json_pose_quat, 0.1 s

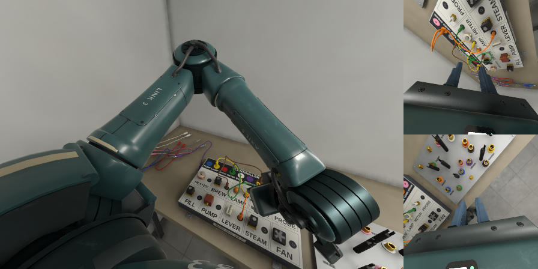R 349 -229 186, 24 -10 -97, -40 -92 -1, 22. L 360 68 216, 51 32 -80, -74 63 -21, 39. Base. Head 40 34. Camera 97 56 536, 63 53 -56, 64 -76 0
{"right": {"position": [0.349, -0.229, 0.186], "rotation": [0.024, 0.971, -0.202, 0.128], "gripper": 0.022}, "left": {"position": [0.360, 0.068, 0.216], "rotation": [0.315, -0.426, 0.847, 0.033], "gripper": 0.039}, "base": [0.000, 0.000, 0.000], "head": [0.700, 0.600]}

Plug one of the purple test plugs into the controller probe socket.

{"right": {"position": [0.350, -0.229, 0.186]}, "left": {"position": [0.379, 0.097, 0.226], "rotation": [0.315, -0.578, 0.752, 0.020]}}
